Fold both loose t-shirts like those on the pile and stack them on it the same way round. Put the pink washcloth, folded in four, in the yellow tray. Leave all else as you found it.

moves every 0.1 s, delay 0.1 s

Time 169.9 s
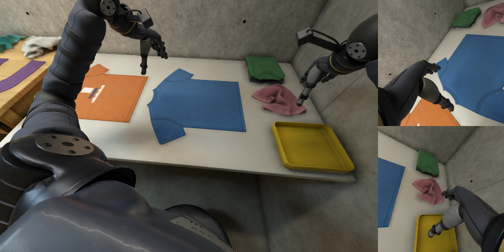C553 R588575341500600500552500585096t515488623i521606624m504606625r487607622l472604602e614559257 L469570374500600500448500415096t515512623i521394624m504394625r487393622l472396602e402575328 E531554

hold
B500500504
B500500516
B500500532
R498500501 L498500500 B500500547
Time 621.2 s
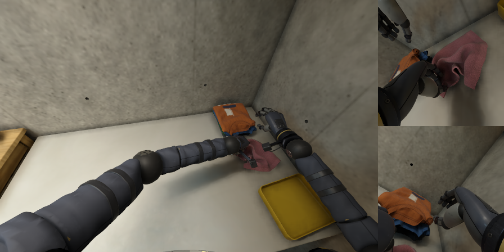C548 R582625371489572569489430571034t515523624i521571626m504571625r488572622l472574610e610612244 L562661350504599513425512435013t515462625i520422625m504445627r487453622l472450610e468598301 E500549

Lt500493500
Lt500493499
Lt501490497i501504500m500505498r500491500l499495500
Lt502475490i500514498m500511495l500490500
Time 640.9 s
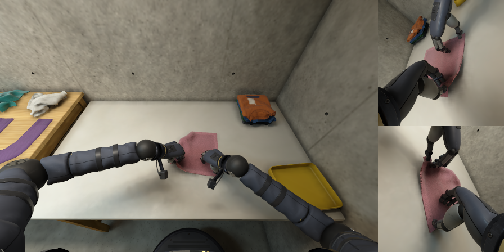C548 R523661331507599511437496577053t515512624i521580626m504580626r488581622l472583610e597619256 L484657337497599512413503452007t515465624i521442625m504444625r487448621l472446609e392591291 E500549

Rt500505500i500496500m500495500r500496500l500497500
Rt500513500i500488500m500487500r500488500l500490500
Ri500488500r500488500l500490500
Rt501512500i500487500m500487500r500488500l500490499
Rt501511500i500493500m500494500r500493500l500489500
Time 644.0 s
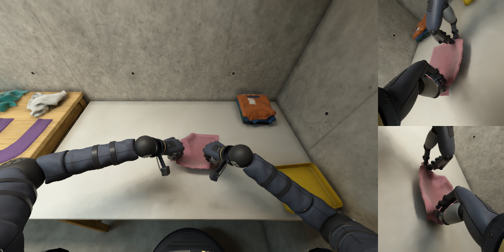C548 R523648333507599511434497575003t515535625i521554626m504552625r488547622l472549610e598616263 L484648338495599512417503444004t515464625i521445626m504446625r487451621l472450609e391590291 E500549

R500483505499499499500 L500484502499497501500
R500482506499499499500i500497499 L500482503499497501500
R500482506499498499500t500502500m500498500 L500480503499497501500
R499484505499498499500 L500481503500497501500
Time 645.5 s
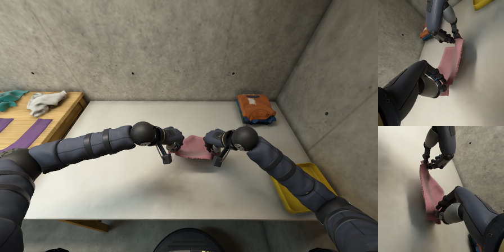C548 R523632336509599509431500573001t515535625i521553626m504550626r488547622l472549610e598612272 L484632339493599510421500439004t515464625i521445626m504446625r487451621l472450609e391584295 E500549

R500481497 L500480496499499500500
R500481498 L500481496500499500500e498489504
R500482498 L500482496500499500500
R499482497 L500482496
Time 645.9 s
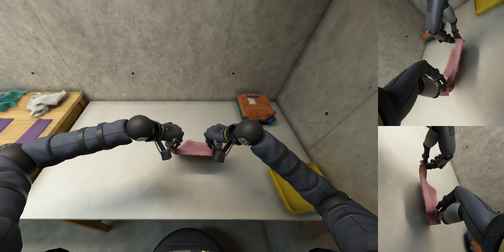C548 R523624335509599509431500572001t515535625i521553626m504550626r488547622l472549610e598610276 L484624337493599510422500438004t515464625i521445626m504446625r487451621l472450609e390580296 E500549

R500483497499499500500 L500483496500499500500
R500483496 L500483496
R500483496 L500484495500499501500
R500484496 L500485494
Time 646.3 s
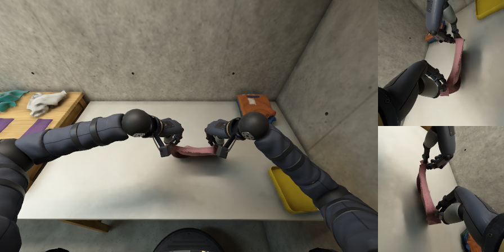C548 R523617333509599508430500571001t515535625i521553626m504550626r488547622l472549610e597607279 L484617335492599510423500437003t515464625i521445626m504446625r487451621l472450609e390577297 E500549

R500485496 L500485494500499500500
R500486495500499500500 L500485494
R500485495 L500485494500499500500
R500486494 L500486493500499500500
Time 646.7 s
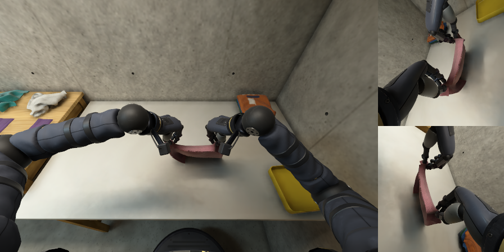C548 R523610332509599509429500571001t515535625i521553626m504550626r488547622l472549610e597605282 L483610333492599510424500436003t515464625i521445626m504446625r487451621l472450609e390575298 E500549

R500487493 L500487493499499500500
R500487494 L500487492499499500500
R500487493500499500500 L500487492500499500500
R500488493 L500489492
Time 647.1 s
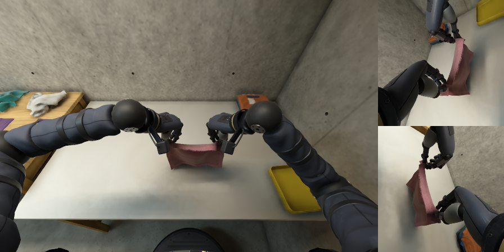C548 R523604329508599509429500570001t515535625i521553626m504550626r488547622l472549610e597603285 L483604329492599509425500434003t515464625i521445626m504446625r487451621l472450609e390572299 E500549

R500493496 L500493495
hold
R500500500
hold
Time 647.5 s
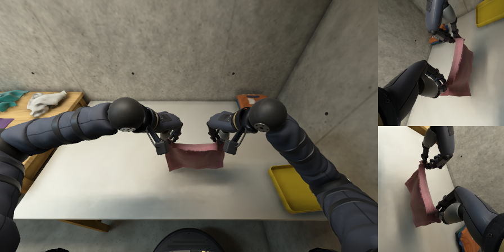C548 R523603328509599509429500570001t515535625i521553626m504550626r488547622l472549610e596603286 L483603328492599509425500434003t515464625i521445626m504446625r487451621l472450609e390571300 E500549

hold
hold
hold
hold
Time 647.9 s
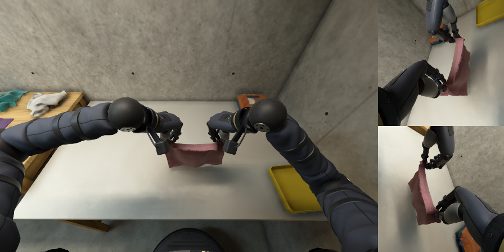C548 R523603328509599509429500570001t515535625i521553626m504550626r488547622l472549610e596603286 L483603328492599509425500434003t515464625i521445626m504446625r487451621l472450609e390571300 E500549

hold
hold
hold
B497500500
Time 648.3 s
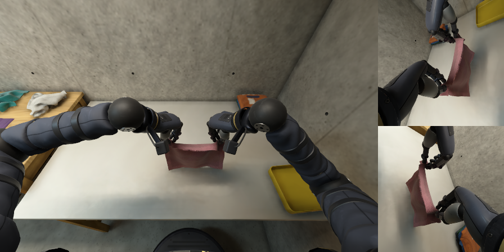C548 R523603328509599509429500570001t515535625i521553626m504550626r488547622l472549610e596603286 L483603328492599509425500434003t515464625i521445626m504446625r487451621l472450609e390571300 E500549

B485500500
B469500500
B457500503
B452499505
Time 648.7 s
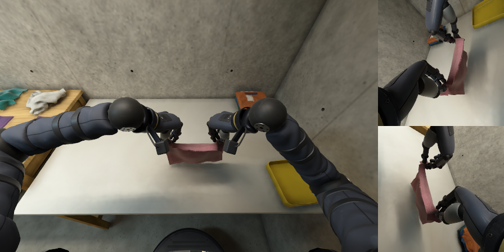C548 R523603327508599508429500570001t515535625i521553626m504550626r488547622l472549610e596603284 L483603328492599508425499434003t515464625i521445626m504446625r487451621l472450609e390571298 E500549

B454499504
B465499502
B481500500
hold
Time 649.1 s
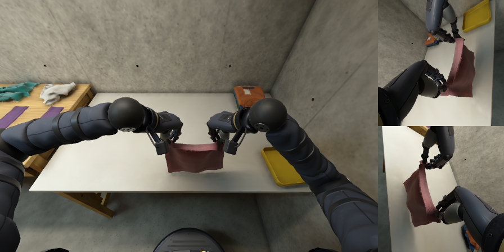C548 R523602328509599509429500570001t515535625i521553626m504550626r488547622l472549610e596603287 L483602329492599510425500434003t515464625i521445626m504446625r487451621l472450609e390572301 E500549

hold
hold
hold
hold
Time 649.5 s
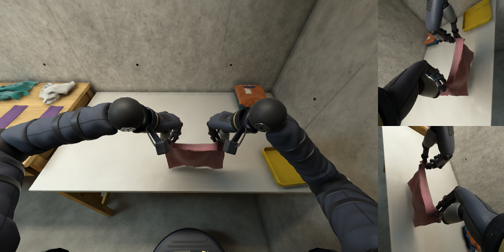C548 R523603328509599509429500570001t515535625i521553626m504550626r488547622l472549610e596603285 L483603328492599509425500434003t515464625i521445626m504446625r487451621l472450609e390571299 E500549

hold
hold
hold
hold
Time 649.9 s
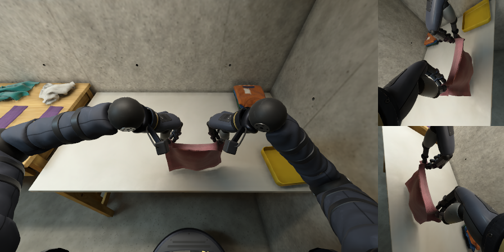C548 R523603328509599509429500570001t515535625i521553626m504550626r488547622l472549610e596603285 L483603328492599509425500434003t515464625i521445626m504446625r487451621l472450609e390571299 E500549

hold
hold
hold
hold
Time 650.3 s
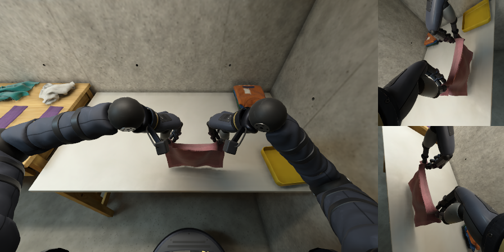C548 R523603328509599509429500570001t515535625i521553626m504550626r488547622l472549610e596603286 L483603328492599509425500434003t515464625i521445626m504446625r487451621l472450609e390571300 E500549

hold
hold
R500506502 L500506502
R500512505 L500512505
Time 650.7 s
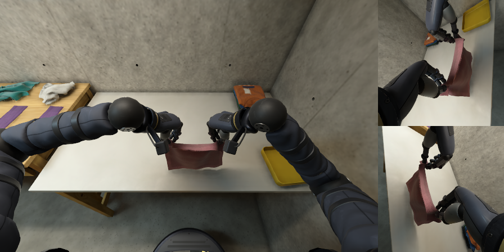C548 R523604328509599509429500570001t515535625i521553626m504550626r488547622l472549610e596603285 L483604329492599509425500434003t515464625i521445626m504446625r487451621l472450609e390572300 E500549

R500515507 L500515507
R500514508 L500514508
R500514509 L500514509
R500514510 L500514510
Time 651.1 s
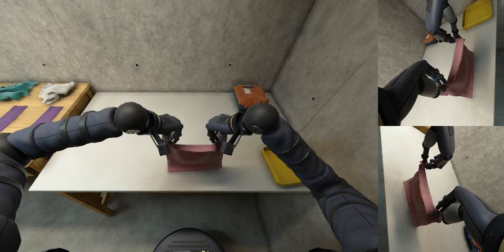C548 R523610331508599508429500570001t515535625i521553626m504550626r488547622l472549610e597605282 L483610332492599509425500434003t515464625i521445626m504446625r487451621l472450609e390575299 E500549

R501514512 L500514512
R501514514 L500514514
R500514515 L500514515
R499514516 L500514516
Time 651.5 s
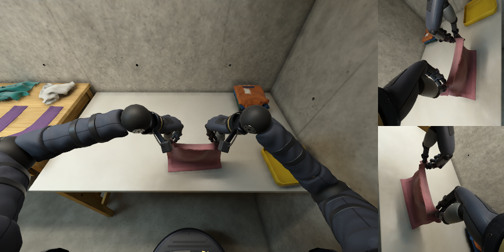C548 R523616337509599508429500570001t515535625i521553626m504550626r488547622l472549610e597606281 L483616338492599509425500434003t515464625i521445626m504446625r487451621l472450609e391578298 E500549

R500514516 L500514516
R500513516 L500513516
R500512515 L500513515
R500512514 L500512514
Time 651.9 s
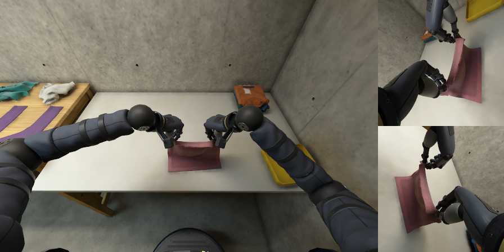C548 R523622344509599508429500570001t515535625i521553626m504550626r488547622l472549610e595607281 L484622345492599509425500434003t515464625i521445626m504446625r487451621l472450609e393580299 E500549

R500512513 L500512513
R500512513 L500512513
R500512512 L500512512
R500511512 L500511512
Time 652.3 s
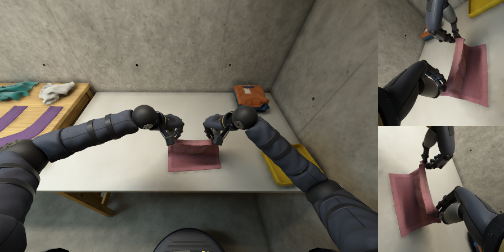C548 R523627350509599508429500570001t515535625i521553626m504550626r488547622l472549610e594608282 L484627351492599509425500434003t515464625i521445626m504446625r487451621l472450609e395582299 E500549

R500511512 L500511512
R500511512 L500511511
R500511511 L500511511
R500510511 L500511511
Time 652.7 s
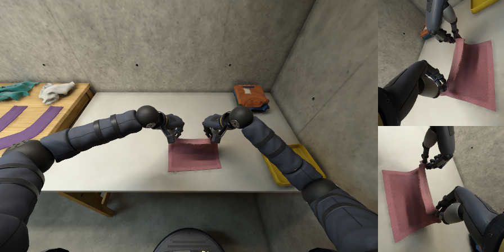C548 R523632355509599509429500570001t515535625i521553626m504550626r488547622l472549610e592608283 L484632356492599509425500434003t515464625i521445626m504446625r487451621l472450609e397584300 E500549

R500510511 L500510511e504500503
R500510511 L500510511
R500510510 L499509511
R500509509 L499509509
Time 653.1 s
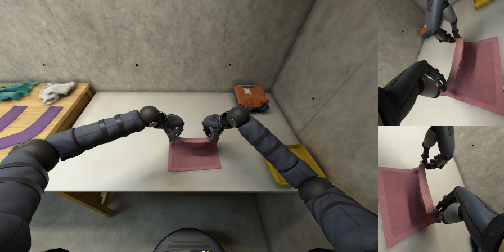C548 R523637360508599509429500570001t515535625i521553626m504550626r488547622l472549610e590609284 L484637361492599509425500434003t515464625i521445626m504446625r487451621l472450609e399584301 E500549

R500505505 L500505505
hold
hold
hold
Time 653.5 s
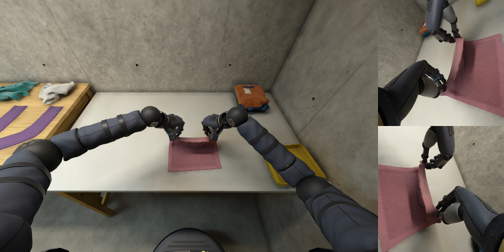C548 R523638361509599509429500570001t515535625i521553626m504550626r488547622l472549610e589609284 L484638362492599509425500434003t515464625i521445626m504446625r487451621l472450609e400585301 E500549

hold
hold
R500509500 L500504496500499500500
R500517501500499500500 L500508491500497500500
R500518500 L500509489500497500500
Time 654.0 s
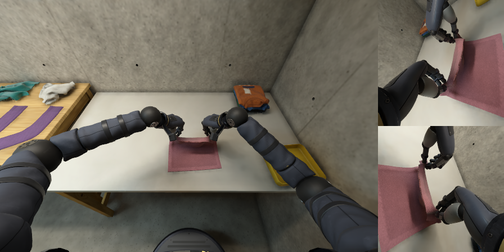C548 R524641361509599509429500570001t515535625i521553626m504550626r488547622l472549610e589610283 L484639361492599509425500433003t515464625i521445626m504446625r487451621l472450609e400586300 E500549

R499514499500499500500 L500509488500498500500
R500511497500499500500 L500508487
R500508495 L501507486500499500500
R501506492501499500500 L501507486
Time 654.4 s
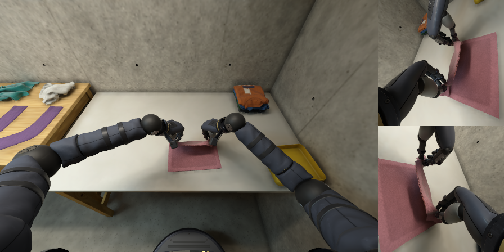C548 R524646361508599509428500569001t515535625i521553626m504550626r488547622l472549610e589611281 L484643355492599509427500431003t515464625i521445626m504446625r487451621l472450609e398589298 E500549

R501505488501499501500 L501507485501499499500
R502504486 L501507485
R502504485 L501506485
R502504486500499500500 L501506485
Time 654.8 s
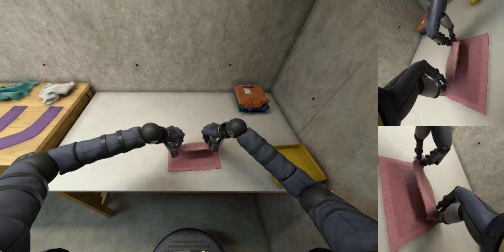C548 R524649356508599510427499568001t515535625i521553626m504550626r488547622l472549610e592613277 L484646349492599510428501430003t515464625i521445626m504446625r487451621l472450609e397592295 E500549

R501505487 L501507486500499500500
R501506488500499501500 L502508487
R501507489 L501509488501499499500
R501507490 L501509488
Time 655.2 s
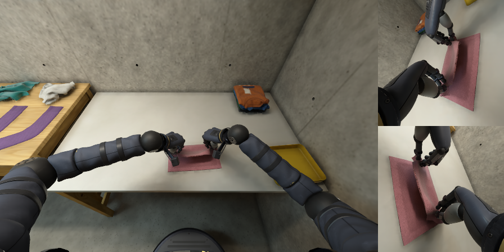C548 R524651350507599510426498567001t515535625i521553626m504550626r488547622l472549610e594614273 L485649343493599510429502430003t515464625i521445626m504446625r487451621l472450609e396595292 E500549

R501507490501500500500 L501509489
R501508490501499500500 L501510489
R500509490 L501511489
R500509491 L501512489500499499500e499505494
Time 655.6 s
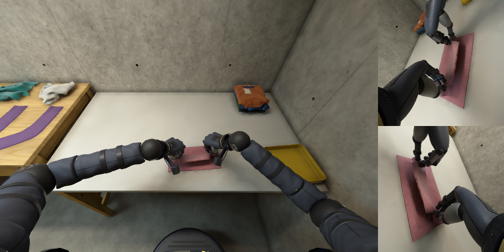C548 R525654346506599511426497567001t515535625i521553626m504550626r488547622l472549610e596615269 L485653338493599510429503429003t515464625i521445626m504446625r487451621l472450609e395598289 E500549

R500508492500500501500 L501511491501499499500
R500505495 L500507495
L500502498
hold
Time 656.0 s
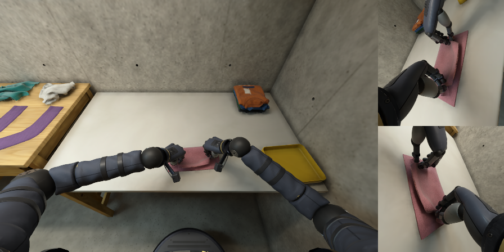C548 R525657343505599511426497567001t515535625i521553626m504550626r488547622l472549610e596616266 L485657335494599511430504429003t515464625i521445626m504446625r487451621l472450609e395599287 E500549

hold
Rt500501500i500499500m500502500r500503500l499502500 Lt501500500i500499500m500499501r500498501l499498500
Rt500492500i501510501m500513501r499514502l498511501 Lt500509500i500490500m500489501r500491501l498490501
Rt500482500i501525501m500521501r499525502l498524501 Lt500518500i500481500m500481501r498473502l499476501
Rt500480499i500524499m501523500r499531501l500525500 Lt500520500i500479500m500478500r499472500l500474500
